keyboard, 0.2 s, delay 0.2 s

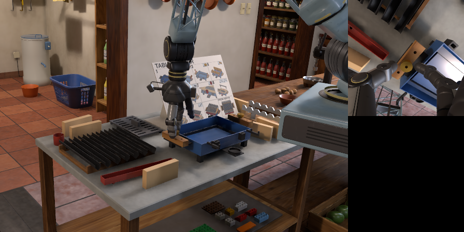R 31 488 1259, 2 100 1, 26 -2 97, 37, tips 0 -31 176, 30 124 158, 0 29 178, -30 123 159. Base. Camera 599, 2 33 94, 100 -5 0

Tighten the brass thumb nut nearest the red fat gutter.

> q23
